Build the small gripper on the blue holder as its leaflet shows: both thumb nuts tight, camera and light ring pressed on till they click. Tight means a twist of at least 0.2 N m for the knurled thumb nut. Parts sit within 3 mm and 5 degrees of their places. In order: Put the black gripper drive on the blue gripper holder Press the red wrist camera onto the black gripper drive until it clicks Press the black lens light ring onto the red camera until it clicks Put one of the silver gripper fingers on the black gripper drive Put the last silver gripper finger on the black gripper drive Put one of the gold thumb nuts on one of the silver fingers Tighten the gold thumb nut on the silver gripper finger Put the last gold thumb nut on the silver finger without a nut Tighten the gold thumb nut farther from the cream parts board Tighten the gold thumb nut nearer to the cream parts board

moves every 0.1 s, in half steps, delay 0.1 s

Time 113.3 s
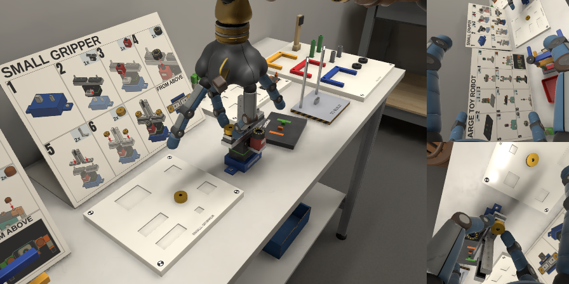C536 R504605412500600500439500579024t500478680i632500668m500522679r368500669e606543435 L410553294510550586596519478195t500610679i610500679m500390679r390500679e479574191

R504500500500408500500t500497500
R504498500502408500500t500497500i507500495r493500495
R502498498500408500500t500505500i514500489m500497501r486500489e496482502
R502498500500408500500i513500490
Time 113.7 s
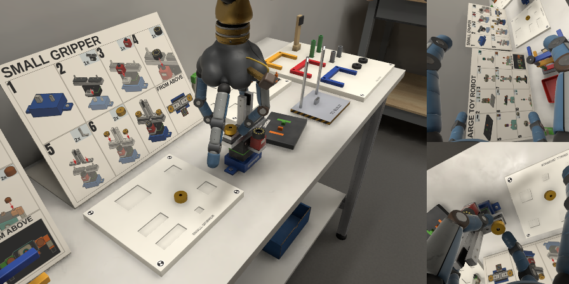C536 R504605411500600500402500519030t500475679i635500666m500524678r364500666e606540436 L410553294510550586596519478195t500610679i610500679m500390679r390500679e479574191

R502498502500420502500t500506499m500496500e496482502
R504500500500488500500t500502499i503500498m500498499
R502498500500560500500t500504498i497500503m500496498r503500502
R502498500500590500500t500503498i494500505r506500505
